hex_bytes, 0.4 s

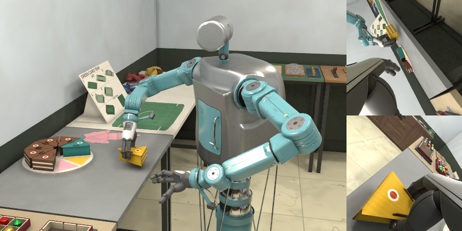R -187 743 1720, -1 100 -1, -24 -2 -97, 38, tips 15 20 124, 21 75 125, 4 71 124. L -60 684 1283, -92 34 -18, 20 0 -98, 96, tips 15 27 114, 21 -121 115, 4 -121 116. Base. Camera 1598, 0 31 95, 100 0 0

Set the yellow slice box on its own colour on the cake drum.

7FE8007C4800800800C27800800800800800800800800800800800800800800800000800800800800800800800800800800800800
